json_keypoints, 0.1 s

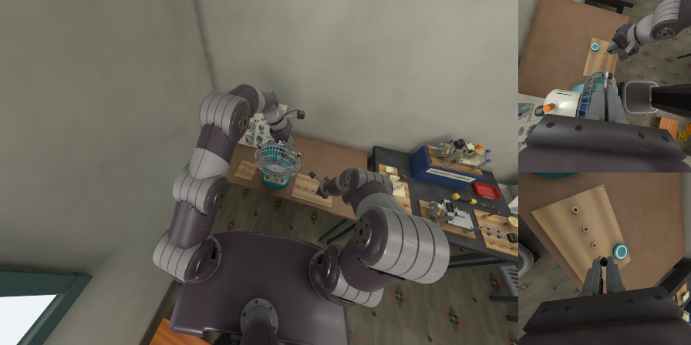R 474 -263 99, 47 -9 -88, 78 -42 46, 12. L 522 -67 339, -7 -49 -87, -99 15 -1, 8. Base. Camera 10 8 896, 55 7 -84, 12 -99 0
{"right": {"points": [417.3, -252.6, 204.1, 461.5, -256.2, 91.4, 486.8, -269.7, 106.5]}, "left": {"points": [529.4, -8.3, 443.4, 507.5, -65.2, 339.1, 535.6, -69.5, 339.5]}, "base": [0.0, 0.0, 0.000]}

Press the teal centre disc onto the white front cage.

{"right": {"points": [395.1, -234.5, 196.2, 459.1, -238.8, 94.4, 473.2, -248.1, 105.6]}, "left": {"points": [530.1, -9.1, 438.7, 512.0, -66.2, 334.2, 532.1, -69.3, 334.4]}, "base": [-0.1, 0.0, 0.000]}
